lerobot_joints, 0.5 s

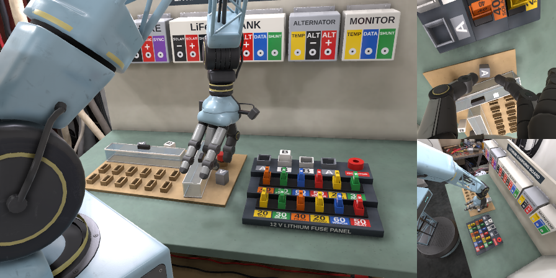R joints 8 42 36 113 -35 42 -141, 599 207 83, -9 -2 -100, -98 -19 9, 35, tips 0 -30 176, 30 124 157, 0 28 178, -30 123 159. Torso joints 495. Camera -12 -388 527, 63 66 -41, 70 -71 -6
{"j1.pos": 7.6, "j2.pos": 42.1, "j3.pos": 36.1, "j4.pos": 113.0, "j5.pos": -34.7, "j6.pos": 42.1, "j7.pos": -140.8, "grip.pos": 23, "thumb_x.pos": 0.0, "thumb_y.pos": -30.3, "thumb_z.pos": 175.8, "index_x.pos": 30.3, "index_y.pos": 124.3, "index_z.pos": 157.1, "middle_x.pos": 0.0, "middle_y.pos": 28.1, "middle_z.pos": 177.8, "ring_x.pos": -30.3, "ring_y.pos": 123.0, "ring_z.pos": 158.6, "t1.pos": 495.3}

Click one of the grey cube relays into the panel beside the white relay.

{"j1.pos": 7.3, "j2.pos": 43.0, "j3.pos": 35.8, "j4.pos": 113.2, "j5.pos": -35.7, "j6.pos": 41.2, "j7.pos": -144.0, "grip.pos": 23, "thumb_x.pos": 0.0, "thumb_y.pos": -30.3, "thumb_z.pos": 175.9, "index_x.pos": 30.3, "index_y.pos": 124.8, "index_z.pos": 156.6, "middle_x.pos": 0.0, "middle_y.pos": 27.6, "middle_z.pos": 178.0, "ring_x.pos": -30.3, "ring_y.pos": 125.2, "ring_z.pos": 156.5, "t1.pos": 495.2}
